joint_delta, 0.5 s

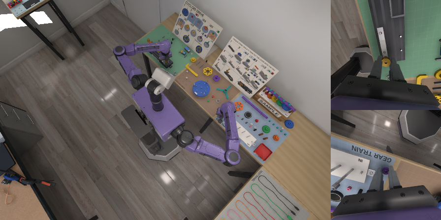R joints 83 66 88 118 -66 -101 48, 441 -253 27, 1 0 -100, -58 81 0, 19. L joints 141 93 36 123 -59 -108 -39, 390 389 63, 0 0 -100, 97 -25 0, 24. Torso joints 699. Base. Camera -97 -330 1374, 16 27 -95, 80 -60 -4

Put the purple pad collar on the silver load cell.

R500501500501500500500491 L508502493502498498108515 B500500500
